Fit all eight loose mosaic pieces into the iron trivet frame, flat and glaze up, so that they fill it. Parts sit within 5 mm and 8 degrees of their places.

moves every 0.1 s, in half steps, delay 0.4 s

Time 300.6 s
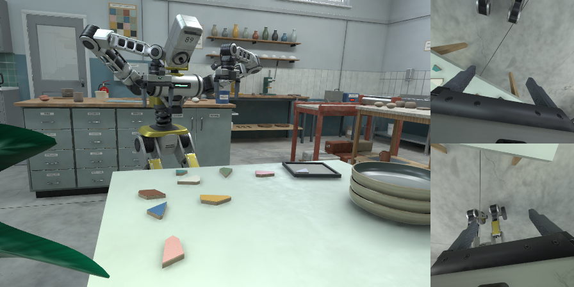C512 R440529558500600500420500440110e370460568 L515520592500600500580500560110e553477653

hold
B501500498
B504500491
B509500482
B514500473
B518499465
R498500499 L498500499 B522499457
B526499450
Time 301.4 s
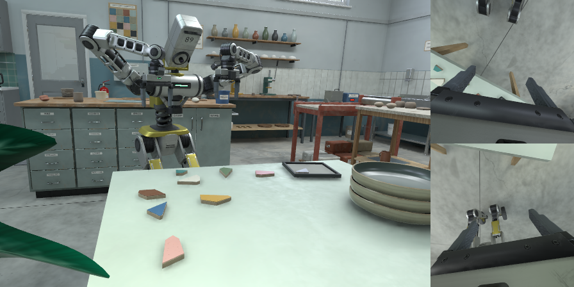C512 R439529557500600500419500442110e369460569 L515520590500600500581500558110e553477651

B530499443
B532498437
B535498431
L498500499 B537497427
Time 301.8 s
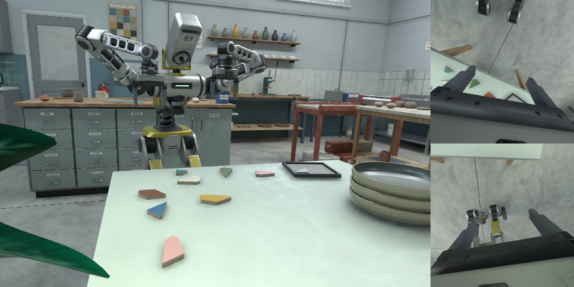C512 R431529551500600500413500452110e364460570 L511520575500600500587500549110e556477633

B539497424
B540497421
R499500502 B540497419
B541497419
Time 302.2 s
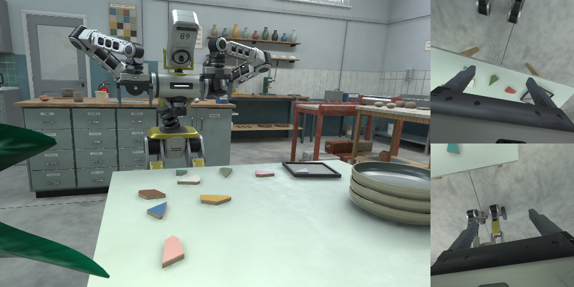C512 R418529542500600500405500470110e356460574 L500520550500600500595500530110e556477599

B541497420
B540497421
B539497423
B537497427
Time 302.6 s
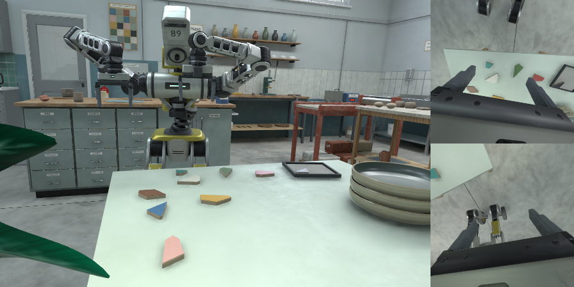C512 R399529535500600500400500494110e347460581 L481520523500600500600500506110e547477558

B535498431
B533498436
R500500500 B530499442
B526499448
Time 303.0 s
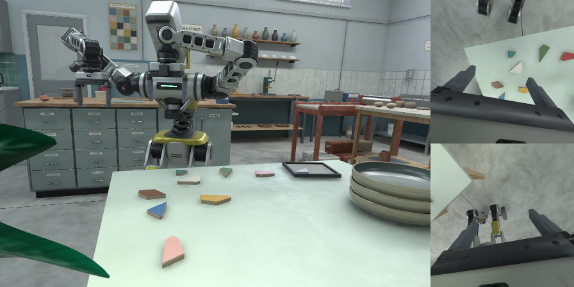C512 R379529533500600500402500518110e340460591 L455520501500600500598500482110e528477519

B522499455
B518499464
B514500472
L503500500 B510500480
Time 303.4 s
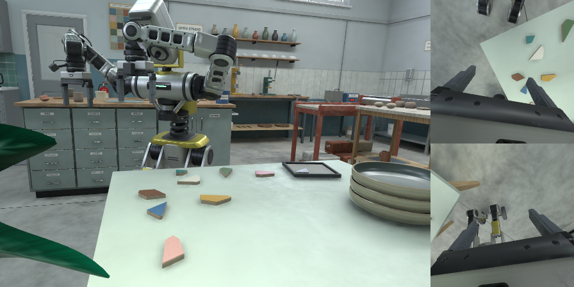C512 R364529535500600500407500536110e335460599 L432520489500600500593500464110e506477492

R503500500 B506500489
R501500498
B500500499
B501500498
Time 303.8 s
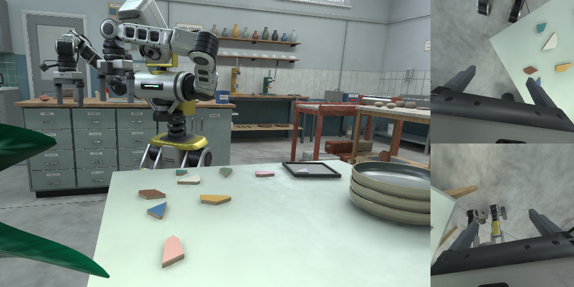C512 R355529537500600500411500546110e334460605 L419520485500600500589500455110e491477479

B502500496
B503500494
B504500492
B505500491
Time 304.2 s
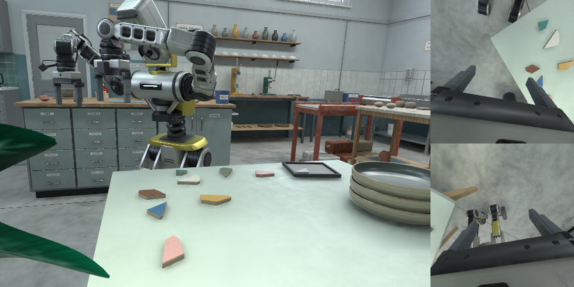C512 R355529537500600500412500547110e334460605 L418520484500600500588500453110e489477476

B505500490
B506500489
B506500488
B507500487
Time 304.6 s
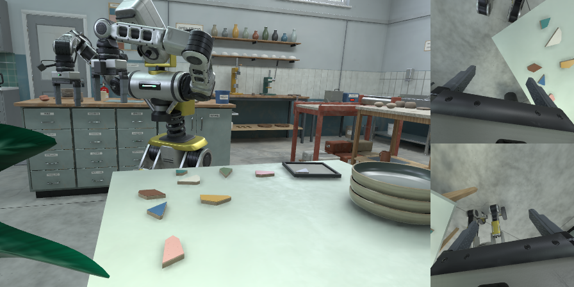C512 R353529538500600500413500549110e334460606 L415520483500600500588500452110e486477475

B507500486
B508500485
B508500484
B508500483
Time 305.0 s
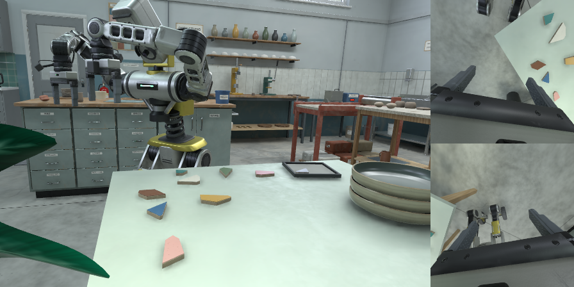C512 R350529539500600500414500552110e333460607 L410520482500600500586500449110e481477471

B509500483
B509499483
B509499483
B509500483
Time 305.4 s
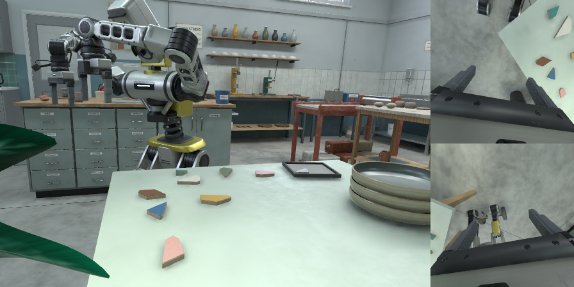C512 R347529540500600500417500556110e333460610 L404520481500600500583500445110e475477467

B509500482
B509500482
B508500483
B508500484
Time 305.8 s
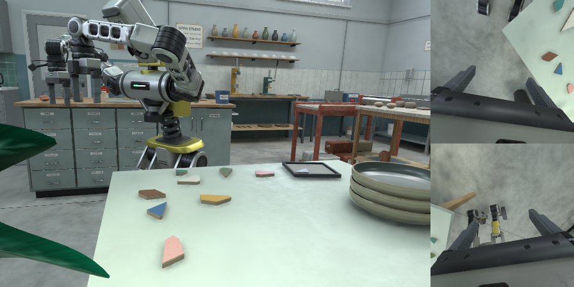C512 R343529542500600500420500560110e333460612 L397520480500600500580500440110e467477462

B508500485
B508500485
B507500486
B507500487
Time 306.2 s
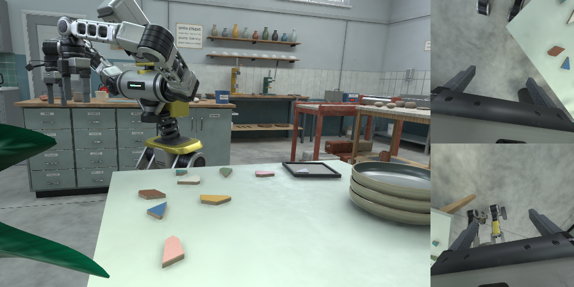C512 R339529545500600500423500564110e333460615 L390520479500600500577500436110e458477457

B506500488
B506500488
B505500490
B504500492
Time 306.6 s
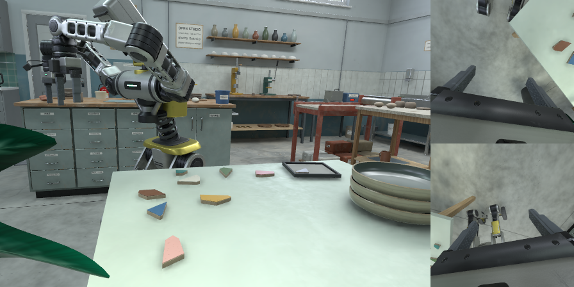C512 R336529546500600500426500567110e333460617 L384520479500600500574500433110e451477454

B503500493
B503500494
B502500495
B502500497
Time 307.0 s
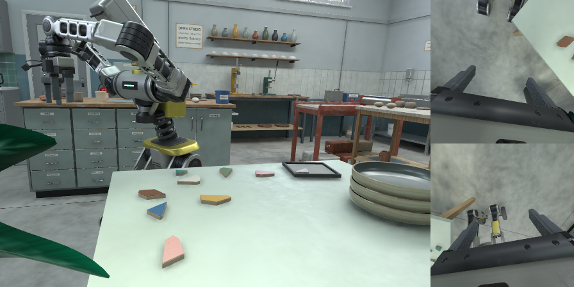C512 R334529548500600500428500570110e333460619 L379520479500600500572500430110e445477452

hold
hold
hold
hold
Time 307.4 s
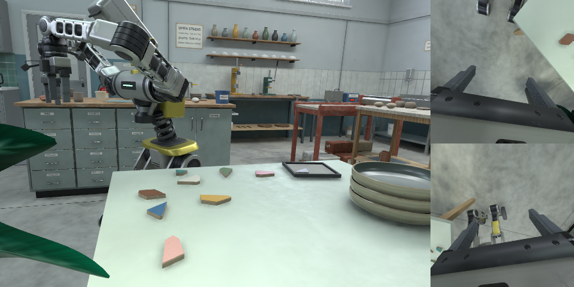C512 R333529549500600500430500571110e333460620 L377520479500600500571500429110e442477451

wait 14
L510500490500498500460
L523500477500494500460
L544500458500490500460
L560500440500486500480
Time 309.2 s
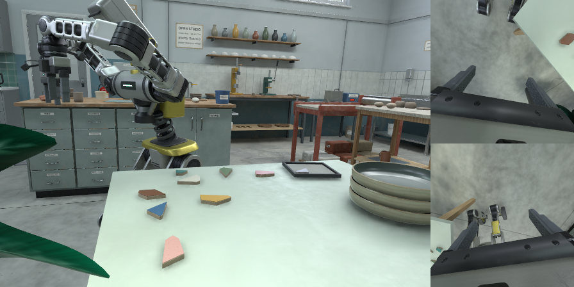C512 R332529549500600500430500571110e333460620 L377520479500600500571500429110e442477450

L575500424500482500500
L586500415500480500500e600520487
L591502411500478500500
L590506413500478500500
